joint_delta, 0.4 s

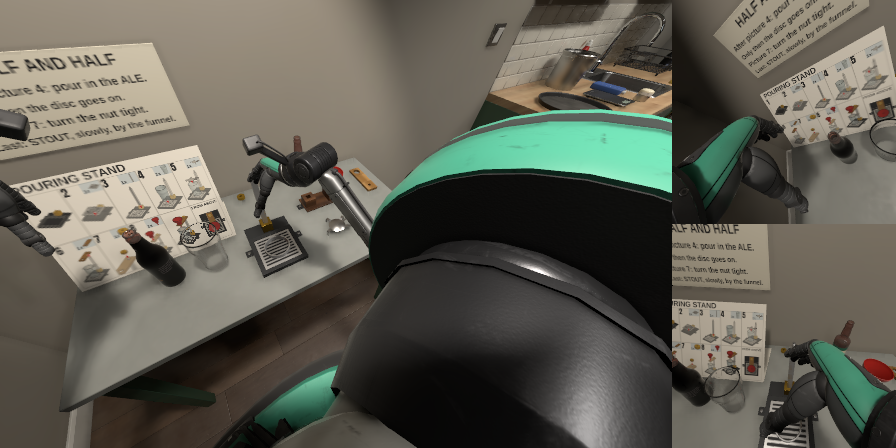R joints 0 17 11 131 22 -76 47, 474 -261 258, 36 46 -81, 84 -53 7, 96, tips 15 -12 123, 21 105 124, 4 107 125, -12 107 122, -28 104 102. L joints 57 11 -36 91 19 -99 35, 584 63 331, 0 0 -100, -100 0 0, 96, tips 15 12 123, 21 -106 124, 4 -106 125, -13 -107 122, -28 -104 102. Torso joints 322. Base. Head -50 47. Camera 73 -62 626, 40 -53 -75, -77 -64 4

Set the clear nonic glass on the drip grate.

R381459457442482777594499t500501500i500500500m500500500r500500500l500500501 L501500500500500500500500 E500499
